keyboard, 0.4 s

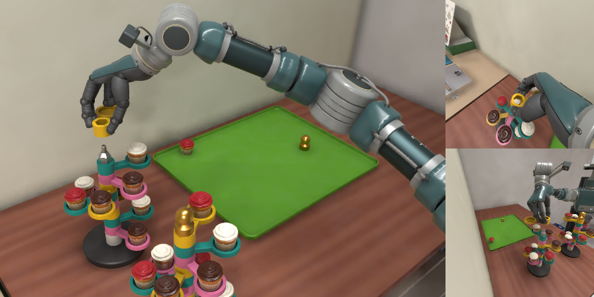R -201 469 771, -20 92 -35, -87 0 49, 25, tips 15 27 124, 24 67 125, 6 67 125, -10 43 56, -22 42 51. Base. Camera 778, 2 56 83, 100 -4 0

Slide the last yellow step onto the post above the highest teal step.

> a1 f20 x15
